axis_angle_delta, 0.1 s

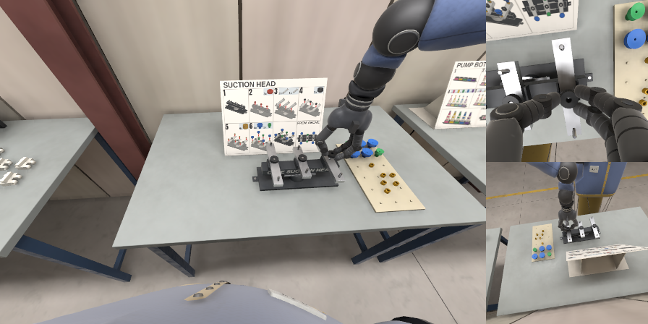R 601 -227 137, 0 -1 -100, 3 -100 1, 19, tips 0 -21 176, 15 21 177, -15 21 178. Base. Camera 133 6 576, 65 11 -76, 16 -99 0

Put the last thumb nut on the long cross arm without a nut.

position: 0.0 0.0 -0.5; gripper: 0.4; thumb: 0.0 0.9 -0.3; index: 0.0 -0.7 -0.2; middle: 0.0 -0.8 -0.2
base: 0.0 0.0 0.0
